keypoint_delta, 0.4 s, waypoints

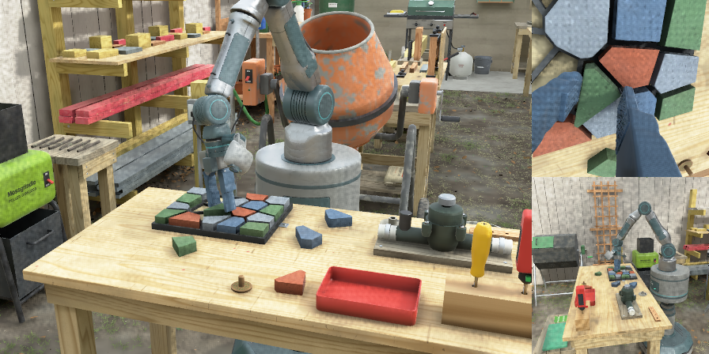R -99 569 1420, 15 98 -16, 68 -22 -70, 45. Base. Camera 625, 0 33 95, 100 1 0

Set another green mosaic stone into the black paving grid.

R500504500506498494493502508 B500500500
